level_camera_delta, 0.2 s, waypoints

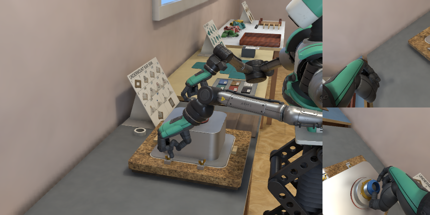R 137 509 1384, 0 100 -2, -100 0 -3, 19, tips 17 23 106, 17 70 108, 6 45 62, -10 43 56, -22 42 50. L 31 510 949, -1 100 0, 98 1 -21, 0, tips 22 -44 81, 17 -48 125, 6 -43 75, -10 -40 66, -22 -38 60. Base. Camera 1513, 0 36 93, 100 0 0

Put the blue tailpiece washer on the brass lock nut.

R500501500500500500485t500505499i501494498m500500500r500500500l501498502 L500500500500500500500t500500500i500500500m500499501r500500500l499500501 B500500500
